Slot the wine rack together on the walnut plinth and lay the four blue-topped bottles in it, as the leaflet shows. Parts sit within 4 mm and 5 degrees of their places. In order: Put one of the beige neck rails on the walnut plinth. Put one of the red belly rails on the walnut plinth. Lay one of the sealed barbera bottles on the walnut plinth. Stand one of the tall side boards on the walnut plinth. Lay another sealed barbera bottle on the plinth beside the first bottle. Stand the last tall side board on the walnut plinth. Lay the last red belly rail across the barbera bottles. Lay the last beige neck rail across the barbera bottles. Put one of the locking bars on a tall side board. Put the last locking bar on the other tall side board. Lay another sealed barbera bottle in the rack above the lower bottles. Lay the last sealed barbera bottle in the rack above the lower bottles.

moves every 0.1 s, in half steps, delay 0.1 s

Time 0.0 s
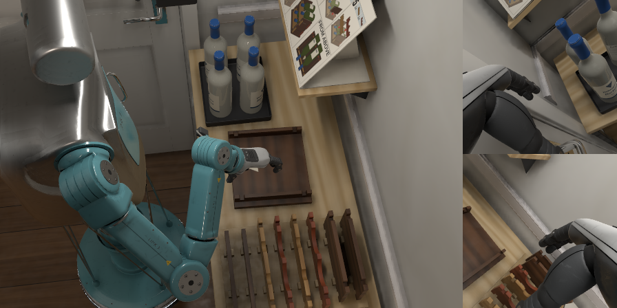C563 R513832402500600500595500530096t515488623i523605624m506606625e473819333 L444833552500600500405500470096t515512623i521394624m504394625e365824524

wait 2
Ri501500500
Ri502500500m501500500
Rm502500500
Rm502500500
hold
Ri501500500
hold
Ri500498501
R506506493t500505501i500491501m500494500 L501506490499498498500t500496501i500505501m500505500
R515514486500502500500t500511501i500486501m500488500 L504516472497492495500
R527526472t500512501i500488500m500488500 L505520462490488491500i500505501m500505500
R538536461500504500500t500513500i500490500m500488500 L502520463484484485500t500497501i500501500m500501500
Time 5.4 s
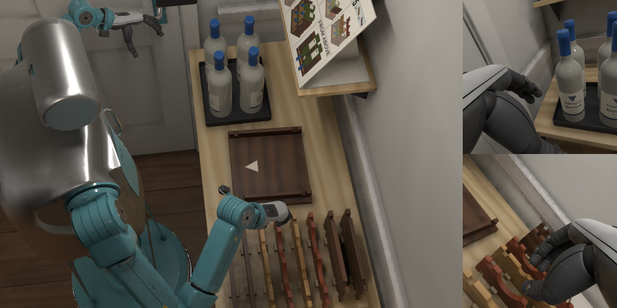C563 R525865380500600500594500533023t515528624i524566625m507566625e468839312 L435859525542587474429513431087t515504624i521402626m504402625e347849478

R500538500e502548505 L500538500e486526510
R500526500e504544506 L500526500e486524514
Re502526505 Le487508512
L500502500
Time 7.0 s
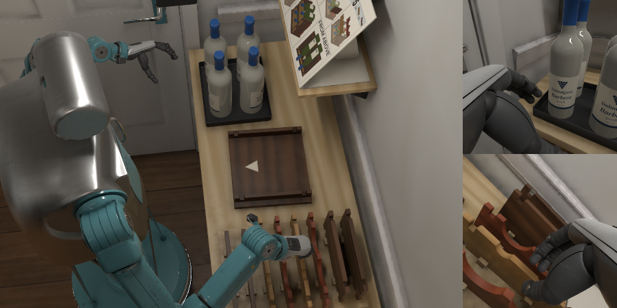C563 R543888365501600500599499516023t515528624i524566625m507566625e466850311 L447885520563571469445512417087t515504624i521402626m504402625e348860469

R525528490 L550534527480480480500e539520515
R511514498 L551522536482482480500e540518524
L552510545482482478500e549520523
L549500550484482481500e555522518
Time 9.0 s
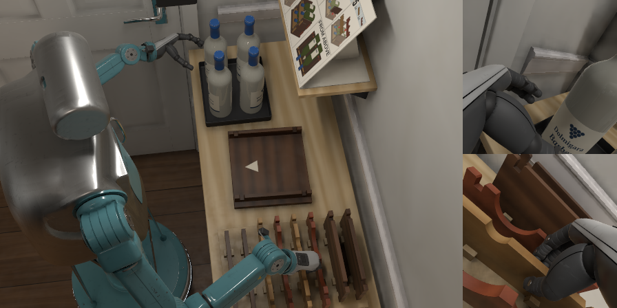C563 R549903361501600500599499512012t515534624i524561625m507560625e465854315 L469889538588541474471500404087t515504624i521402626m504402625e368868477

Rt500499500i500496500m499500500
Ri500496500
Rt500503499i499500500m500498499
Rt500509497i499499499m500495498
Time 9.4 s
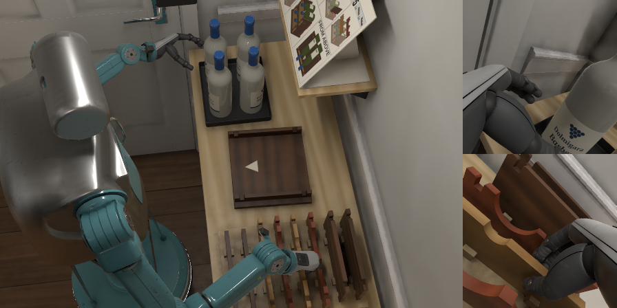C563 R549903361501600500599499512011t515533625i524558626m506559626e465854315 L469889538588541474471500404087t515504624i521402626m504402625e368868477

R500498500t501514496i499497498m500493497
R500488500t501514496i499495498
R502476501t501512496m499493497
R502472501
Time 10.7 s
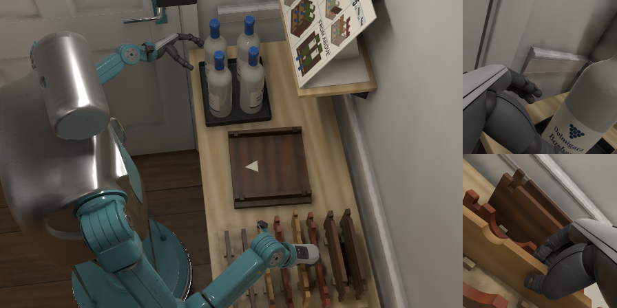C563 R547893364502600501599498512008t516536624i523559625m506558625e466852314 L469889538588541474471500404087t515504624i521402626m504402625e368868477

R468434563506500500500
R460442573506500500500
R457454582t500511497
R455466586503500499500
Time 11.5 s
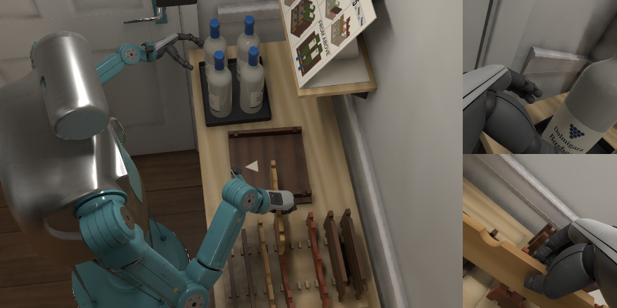C563 R530876398503600507599496511008t515536624i523559625m506557625e471859332 L469889538588541474471500404087t515504624i521402626m504402625e368868477

R451500593504500501500e500512568
R451502591504498500500
R449508590504498500500
R448516587504500500500
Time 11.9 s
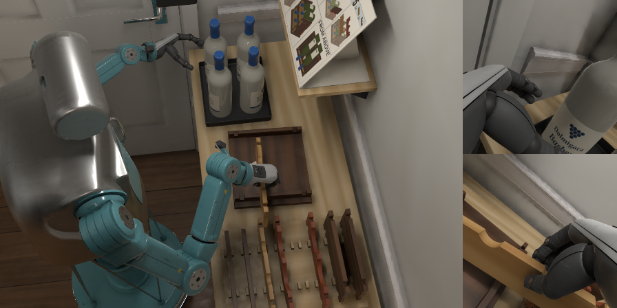C563 R520876418503600509599496512008t515536624i523559625m506557625e471862347 L469889538588541474471500404087t515504624i521402626m504402625e368868477

R448526583506500500500
R448536577506500500500
R455544562504500500500e472510534
R465548547504500500500e478508519
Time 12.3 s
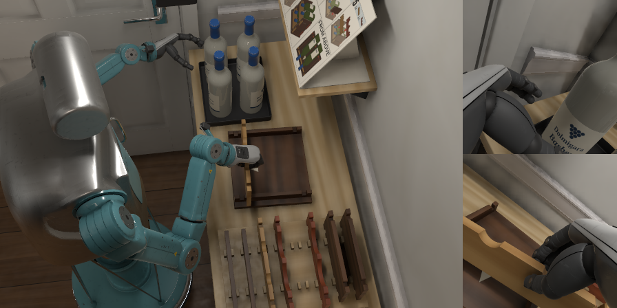C563 R509883435503599512599495511008t515535624i523559625m506557625e465864360 L469889538588541474471500404087t515504624i521402626m504402625e368868477

R481544527
R491534512
R497518501
R501506498
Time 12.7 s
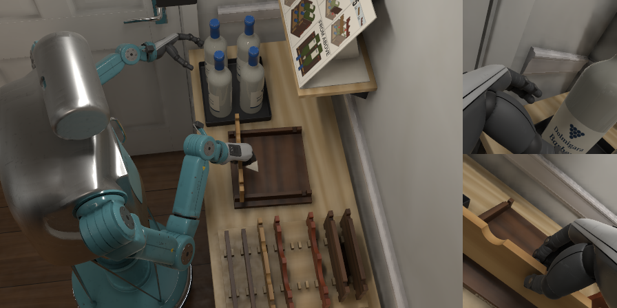C563 R506891440503599514599495511008t515535624i523559625m506557625e461866363 L469889538588541474471500404087t515504624i521402626m504402625e368868477

Rt499512496
hold
hold
R500500500502498501500
R500500500504496500500
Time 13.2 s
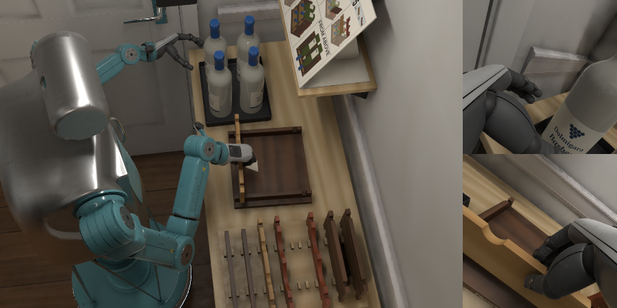C563 R506892440503599514599495511008t515536624i523559625m506557625e461866362 L469889538588541474471500404087t515504624i521402626m504402625e368868477

R500500500504496500500
R501502498
R502504501502498501500
R500506500
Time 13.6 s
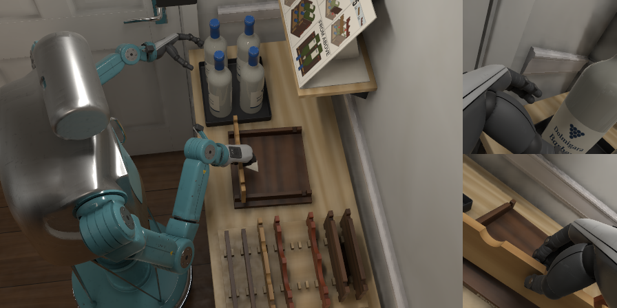C563 R506892440503599517599495513008t515536624i523559625m506557625e461866360 L469889538588541474471500404087t515504624i521402626m504402625e368868477

R500514500
R500522500
R500526500
R499532497
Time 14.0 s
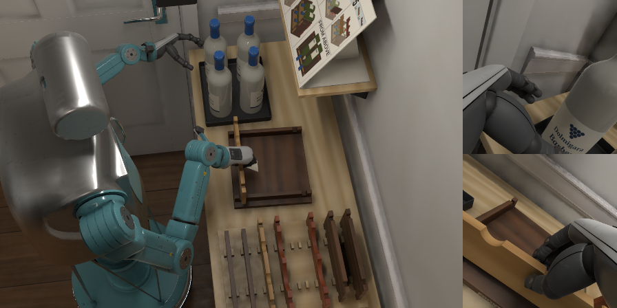C563 R506894440503598517599494514007t515536624i523558625m506557625e460866360 L469889538588541474471500404087t515504624i521402626m504402625e368868477

R499534497
R499530497
R501520498
hold
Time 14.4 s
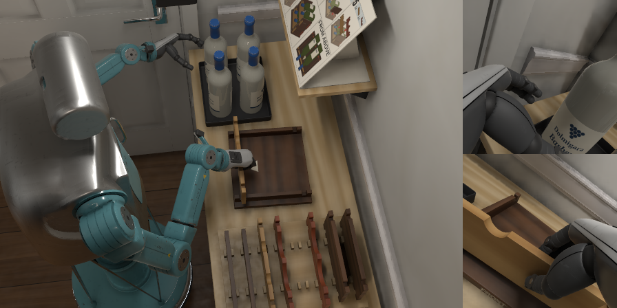C563 R506899440503598518599494514007t514536624i523559625m506557625e459867359 L469889538588541474471500404087t515504624i521402626m504402625e368868477

hold
R499504502499502502500t501513495i499494498m500493497
R498500506t501517494i499492497m500491496
R500502504502502501500
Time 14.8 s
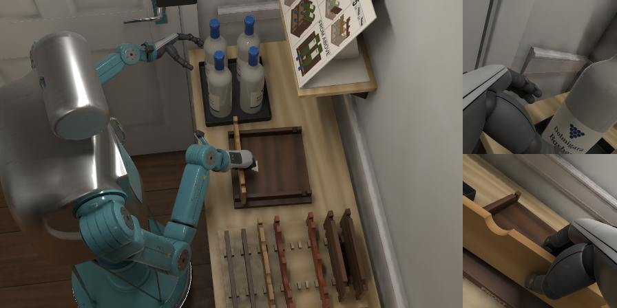C563 R506900440503598517599495513007t514536624i523558625m506557625e459867359 L469889538588541474471500404087t515504624i521402626m504402625e368868477

R499504502506502500500
R501506498506500500500t502518494
R500506496506500500500
R501506496506500500500
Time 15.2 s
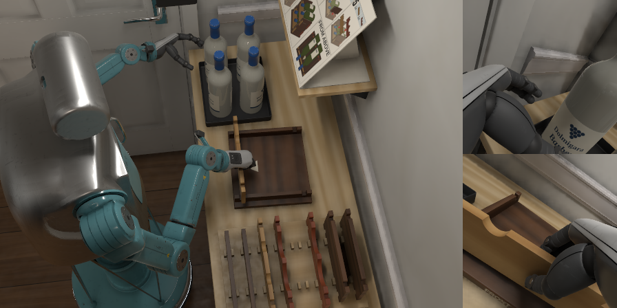C563 R506901441502598520599495512007t514536624i524558625m506557625e458867359 L469889538588541474471500404087t515504624i521402626m504402625e368868477

R501506498
R501502498502500501500
R498500499502500501500
hold
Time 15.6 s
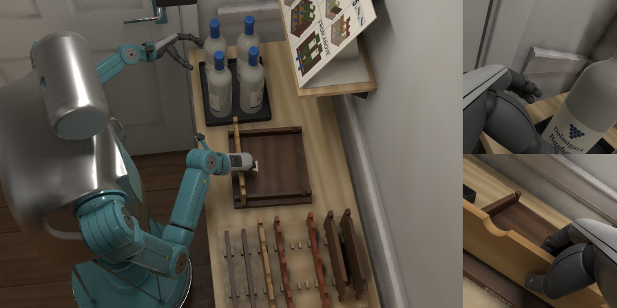C563 R506902441502597523599495512007t515536624i524558625m506557625e457868357 L469889538588541474471500404087t515504624i521402626m504402625e368868477

hold
R501506498
R501512498502502501500
R500516500
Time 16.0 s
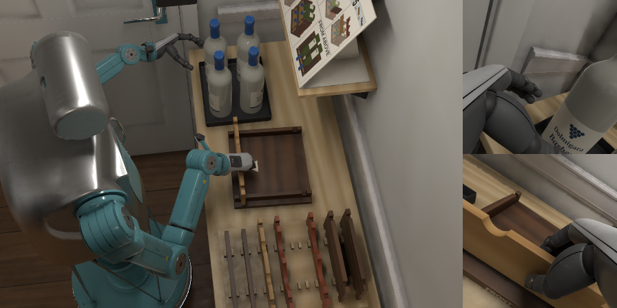C563 R506903441502597524599495512007t515536624i524558625m506557625e457868357 L469889538588541474471500404087t515504624i521402626m504402625e368868477

R501518498502502501500
R501516498
R500512500502500501500e502500494
R500510500502500501500e504498495
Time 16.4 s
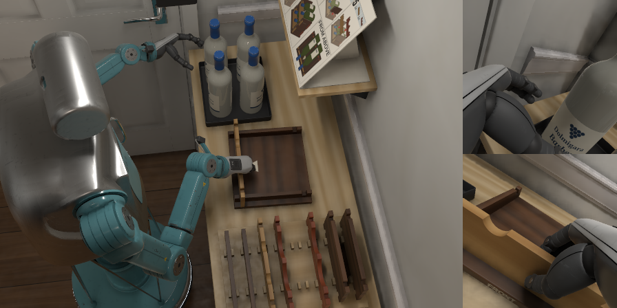C563 R506906440502597525599495511007t515536624i524558625m506557625e456868356 L469889538588541474471500404087t515504624i521402626m504402625e368868477

hold
hold
hold
Rt501509497i499496499m500495498
R500508500t500499500i500500501m500499500
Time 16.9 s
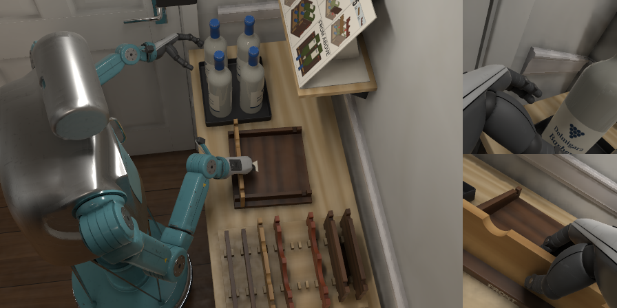C563 R506906441502596526599495511007t515536624i524558625m506557625e457868356 L469889538588541474471500404087t515504624i521402626m504402625e368868477

R500506500i500501500m500501500
R498500499t500499500i500502500m500502500
R498482499t500499500i500503500m500503500
R500462500t500498500i500503500m500503500
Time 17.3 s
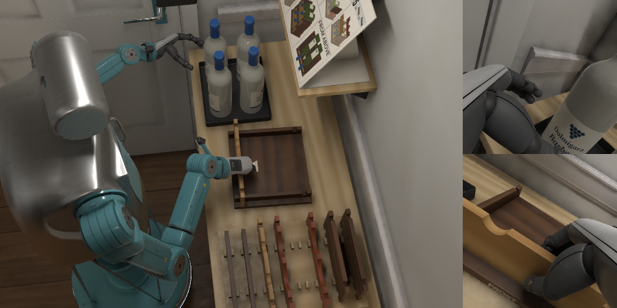C563 R506906440502597526599495511011t515533625i524560625m507559625e457868356 L469889538588541474471500404087t515504624i521402626m504402625e368868477

R500442500t500494500i500506500m500506500
R502430494i500504500
R511438476497500501500e529490490
R519452454494500500500i500501500e539488470
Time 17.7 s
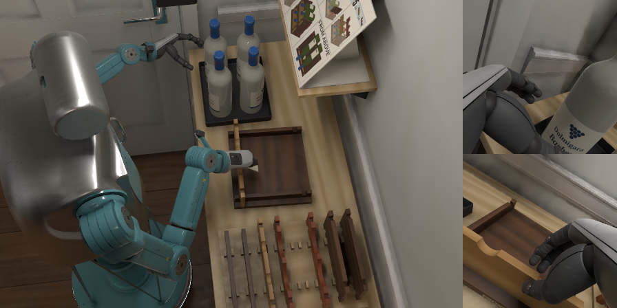C563 R506893439502597526599495511022t515528625i524565625m507565625e458868356 L469889538588541474471500404087t515504624i521402626m504402625e368868477

R527462433492500499500t501500500e533488452
R533464418491500501500e525486443
R535468411491500501500e523484438
R536474409491500501500
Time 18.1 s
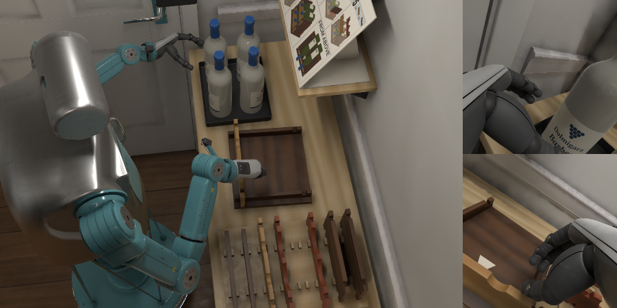C563 R512885424502598520599496511023t515528625i524566625m507565625e465865347 L469889538588541474471500404087t515504624i521402626m504402625e368868477

R539482408489500500500
R539488408489500500500
R537496407489500500500
R538504405489500500500e503468424
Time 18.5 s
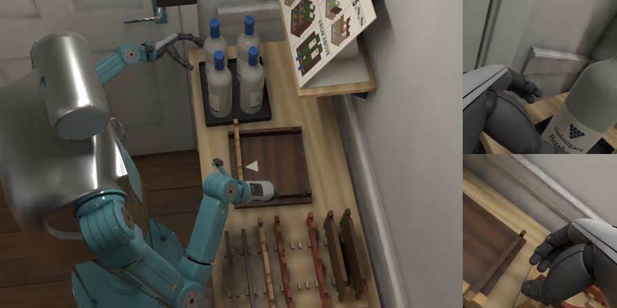C563 R520882404501599513599497511023t515528625i524566625m507565625e468861333 L469889538588541474471500404087t515504624i521402626m504402625e368868477

R539512406490500498500e499466423
R537518407492500499500e493466427
R536526409491500501500e488468434
R535532413491500501500e487466442
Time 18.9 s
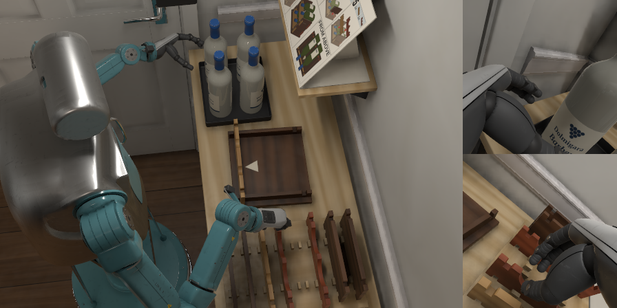C563 R528885383502600507599498512023t515528625i524566625m507565625e467854317 L469889538588541474471500404087t515504624i521402626m504402625e368868477

R532532420492502499500
R530530430492502499500
R525528456
R518524481
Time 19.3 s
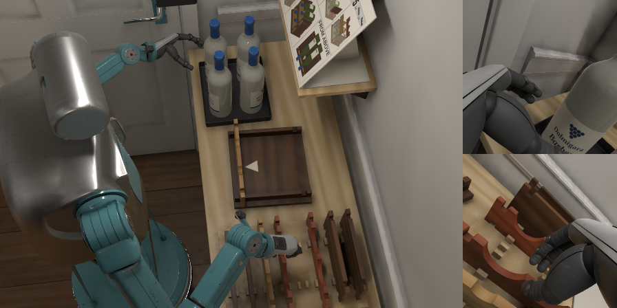C563 R534891367501600500599499511023t515528625i524566625m507565625e465848306 L469889538588541474471500404087t515504624i521402626m504402625e368868477

R508516495
R503506499
hold
hold
R499512502 L514500497
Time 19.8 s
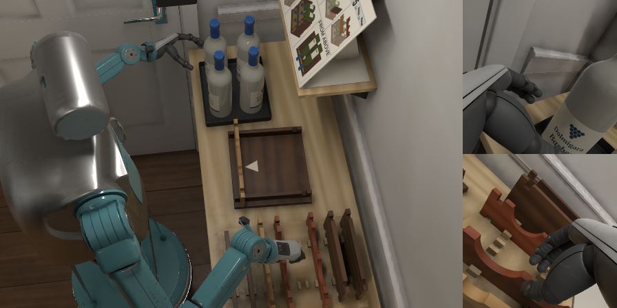C563 R536894366501600500599499511023t515528625i524566625m507565625e464847306 L469889538588541474471500404087t515504624i521402626m504402625e368868477

R499524502 L528500493e520506499
R500532500 L538500489e522506504
R500534500498498499500t500504500i500498500m500497500 L545500487500498500500t500496500i500502500m500503500e525504507
R500530500t500506500i500496500m500495500 L547498488t500494500i500504500m500505500e528504506
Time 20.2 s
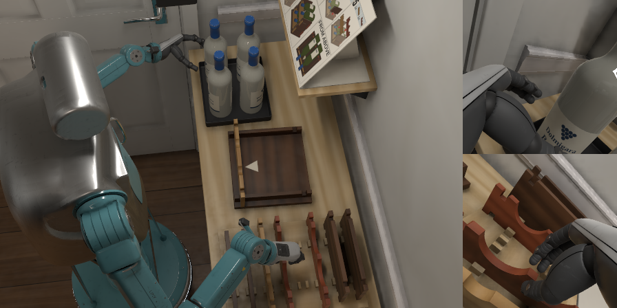C563 R536898366501600500599499511023t515528625i524566625m507565625e463849307 L475889536588541474471500404087t515504624i521402626m504402625e371869478

R500522500 L545498489t500494500i500504500m500505500e530504507
R500512500t500505500i500496500m500495500 L536500490t500494500i500504500m500505500e524504505
Rt500505500i500496500m500495500 L524500492t500494500i500504500m500505500e516502504
Rt500505500i500496500m500495500 L512500496t500494500i500504500m500505500e508500501
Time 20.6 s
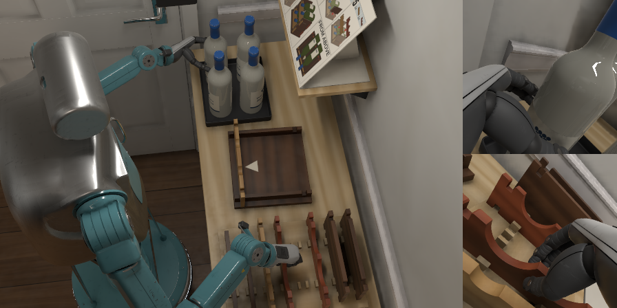C563 R536903366502600500599498512013t515534625i524562625m507560625e462850308 L484889534588541475472500404075t515498624i521407626m504408625e377869479

Rt500500499i500496500m499500500 Lt500499500i500504500m500505500e504500501
Rt500503499i500499500m499498499 Lt501487500i500506500m500504500
Rt500508497i500499499m499496498 Lt502473498i500514500m500508499
Rt501513497i499497499m500494498 Lt502462494i499521499m500511498
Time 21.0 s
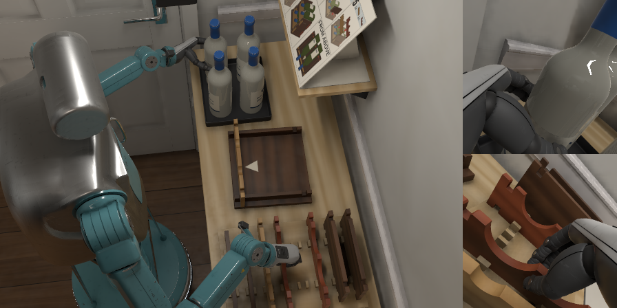C563 R536903366502600500599498512010t515534625i524558626m506559626e462850308 L485889533588541475472500404070t515495624i521410625m504411625e378869479

R500498500t501514496i499495498m500493497
R500486500 Lt503463493i499523498m500514498
R500476500i499494498 L502498501
R502474501 L502490501
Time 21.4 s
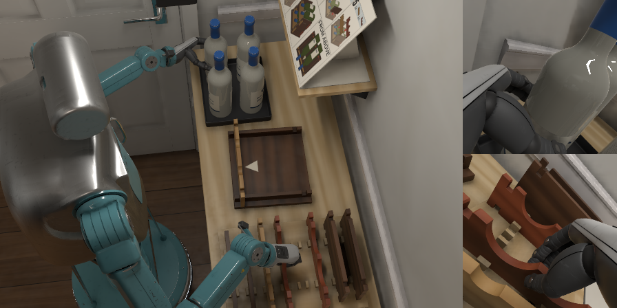C563 R536902366502600500599498512008t515536625i524559625m507559626e463850308 L485889533588541474472500404067t515493624i521410625m504411625e378869479

R502476501 L502478501
R500484500 L501464503e499500502
L499452502e499500502
L497454501
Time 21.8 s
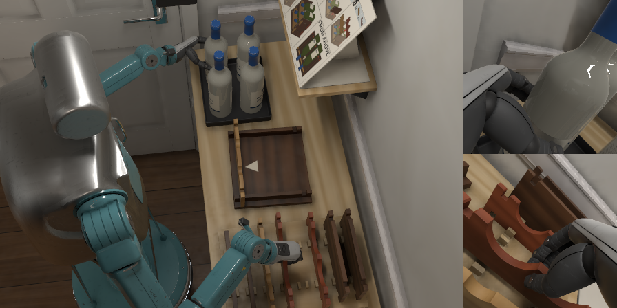C563 R536898366502600500599498512008t515536625i524559625m507558626e464849307 L486887533587541474472499404067t511493624i520411625m503410625e378870479

L497466501t509463494
L497480501
L498490499
hold
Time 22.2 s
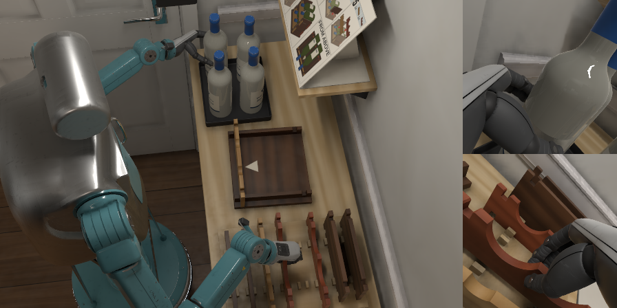C563 R536897366502600500599498512008t515536625i524559625m507558626e464849307 L485881534588541474472499404067t511493624i520411625m503411625e379870479

hold
hold
Lt509463493
L498494499
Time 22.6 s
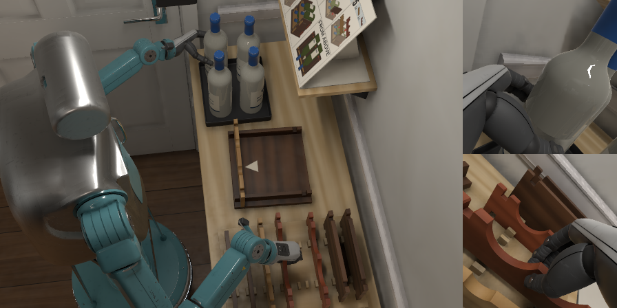C563 R536898366502600500599498512008t515536625i524559625m507558626e464849307 L485880534588541475472500404067t512493624i520411625m503411625e379870479

hold
hold
R503486514
R507472533
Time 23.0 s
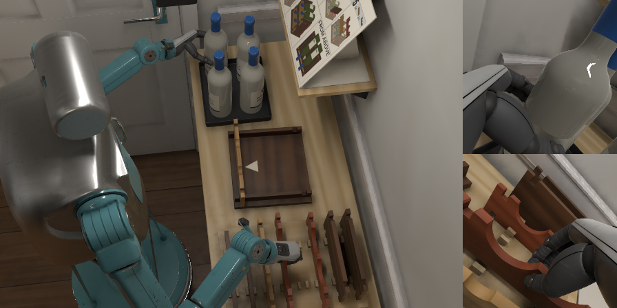C563 R536898366502600500599498512008t515536625i524559625m507558626e464849307 L485880534588541475472500404067t513493624i520411625m503411625e379870479

R509456555 L498494499
R512444571500502500500
R513436580
R515436585 Lt509463493m501514499
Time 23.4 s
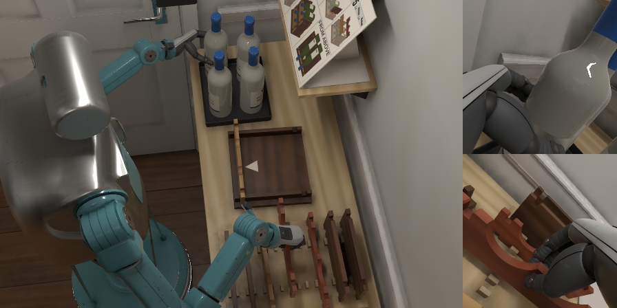C563 R538889377502600500599498511008t515536625i524559625m507558626e470851315 L485880533588541475472500404067t513493624i520411625m503411625e379870478

R516444589
R518454596
R518468601
R519482603
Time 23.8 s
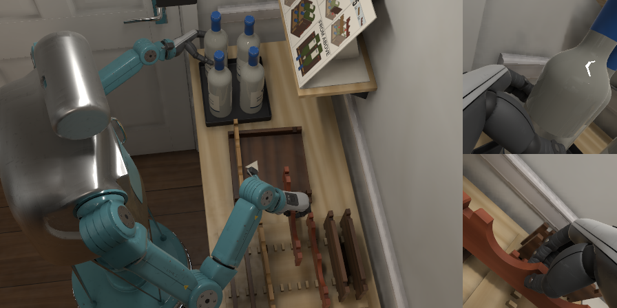C563 R542877396502600499599499511008t515536625i524559625m507558626e481853334 L485880533588541475472500404067t514493624i520411625m503411625e379870478

R518496605e528484596
R518506605500502500500e522480596
R517514604e513478597
R517520604
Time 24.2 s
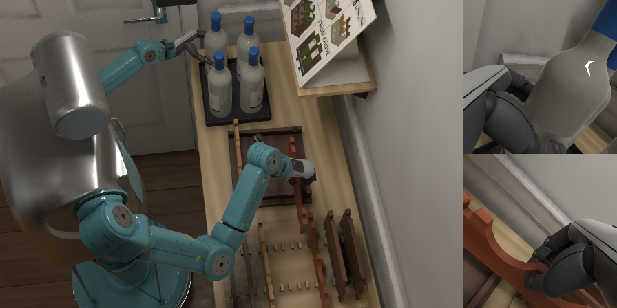C563 R547876419501600499599499510008t515536625i524559625m507558626e487849355 L485880533588541475472500404067t515493624i520411625m503411625e379870478

R517528602501500498500
R518534596 L498494499
R513540584
R512544566e500458568
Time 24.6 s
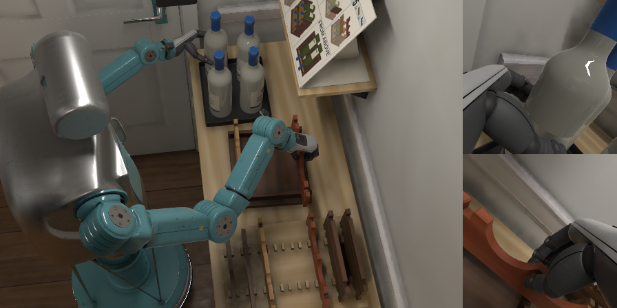C563 R551882441501600498599499510008t515536625i524559625m507558626e488843376 L485880533588541475472500404067t515493624i520411625m503411625e379870478

R508542537e505466538
R504536512e503482514
R500522500e502496501
Re501502498
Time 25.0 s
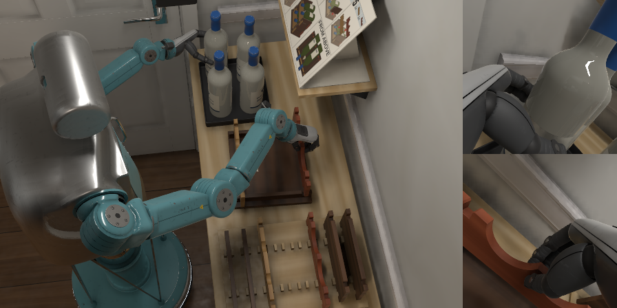C563 R552890450501600498599499510008t515536625i524559625m507558626e488836387 L485880534588541475472500404067t515493624i520411625m503411625e379870478

hold
R499500497
hold
R499502497
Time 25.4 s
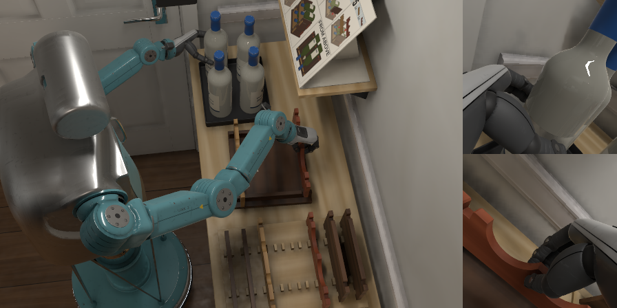C563 R553891450501600499599499510008t515536625i524559625m507558626e488836386 L485880533588541475472500404067t515493624i520411625m503411625e379870479

R499504497e506498496
R499514497e505496498 Lt506463493
R501522496e501496503
R498528499e500496506
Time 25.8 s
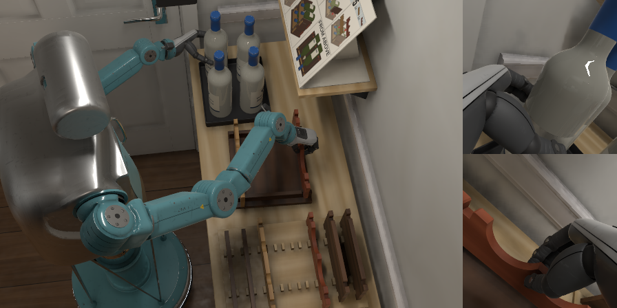C563 R553893450502600499599499510008t515536625i524559625m507558626e489836386 L485880533588541475472500404067t514493624i520411625m503411625e379870479

R498528499e499494508
R500526500e498494510
R501520498e497496509
R499512497e498498506
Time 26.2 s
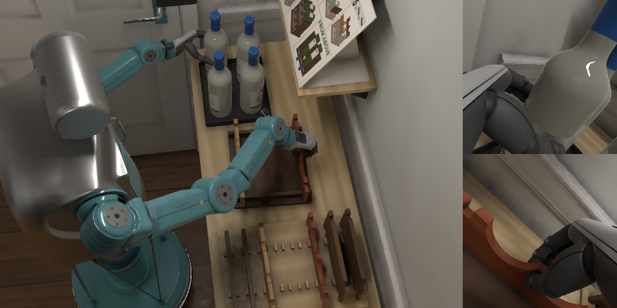C563 R553899450501600499599499510008t515536625i524559625m507558626e488834388 L485880533588541475472500404067t514493624i520411625m503411625e379870479

hold
hold
hold
Rt500506498i499497499m500496498
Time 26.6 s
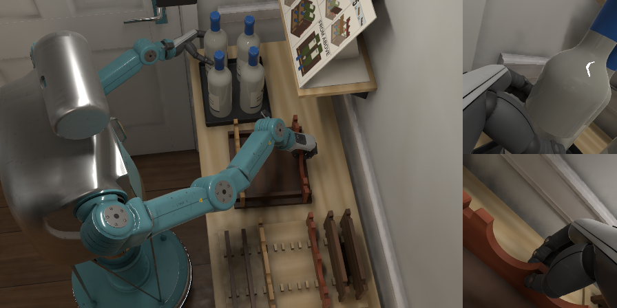C563 R553900450502600499599498510007t515536625i524559625m507558626e488834388 L485880533588541475472500404067t514493624i520411625m503411625e379870479

R498502499t501500500i500500501m500500501
R498500499t500499500i500501500m500501500
R498496499t500499500i500502500m500502500e508494495 L496494499
R499478497t500498500i500502499m500502499e518488485 L484488486503504499500
R502458494t500498500i500503500m500503500e526482476 L468484471507506498500
R506440483496500499500t500493500i500506500m500506500 L449476453511510500500
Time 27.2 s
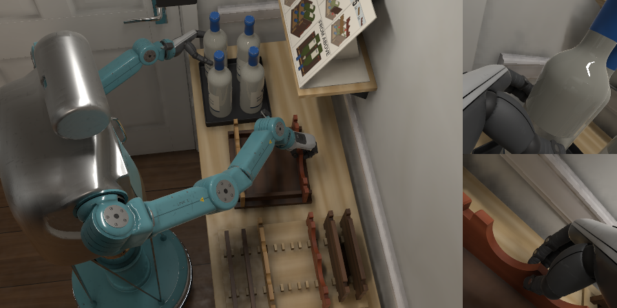C563 R553899450502600499599499510012t515534625i523561625m507560626e490833387 L484880532587541474471500404067t514493624i520411625m503411625e377870478

R513434464490500498500t500495500i500504500 L435472439513514499500
R524436443485500499500 L429468433513516499500
R531448422483498500500 L427466428515518499500
R537470407485498499500 L431464423518520498500
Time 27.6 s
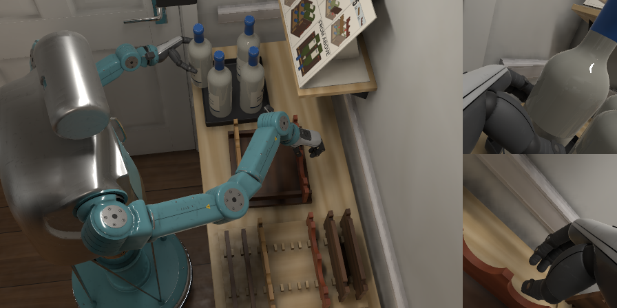C563 R556886443503600492599498510023t515528625i524565625m507566626e496829378 L472876521585544470463509407067t514493624i520411625m503411625e360865475

R540488400490500498500 L437466417520524499500
R542498398494500500500 L450468417524526498500
R542500398494500500500 L464470420524528498500
R542500398494500500500 L480474427524528498500
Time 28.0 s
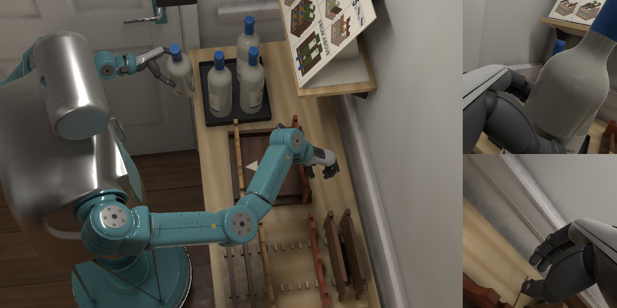C563 R564882422504599484599498511023t515528625i524565625m507566626e501829363 L458870504580549464449523417067t514493624i520411625m503411625e340853475

R541500400494500500500 L494478430524526498500
R542500398494500500500 L507480434526526499500
R542500398494500500500e503488441 L518482441526528499500
R541500400494500500500e501484445 L528484447526528499500
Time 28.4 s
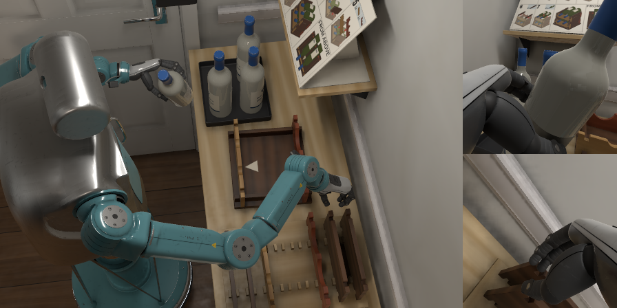C563 R573882400504598480599498511023t515528625i524565625m507566626e502828349 L456866489572556459435537434067t515494624i520411625m503412625e335846480

R541500402492500499500e500486453 L534488449525526501500
R536502409486500497500e499490468 L540488449523526500500
R533504423482500496500 L540488449524526498500
R526510452486500497500 L542488451526526499500
